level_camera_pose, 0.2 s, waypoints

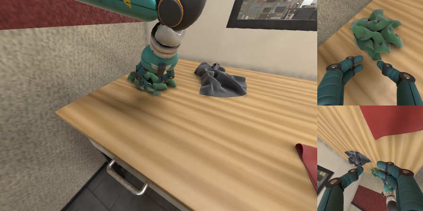R 353 58 62, -20 71 68, -72 37 -59, 30, tips 0 -24 145, 12 23 146, -12 23 146. L -19 167 336, -20 79 58, 98 14 14, 31, tips 0 24 145, 12 -24 146, -12 -24 147. Base. Head 28 40. Camera 1052, 0 64 77, 100 0 0
R588514266480571568428537441030t500500500i500500500m500500500 L495542334480579558598514514031t500500500i500500500m500500500 B500500500 E500500

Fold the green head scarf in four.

L495549337477572565597519513032
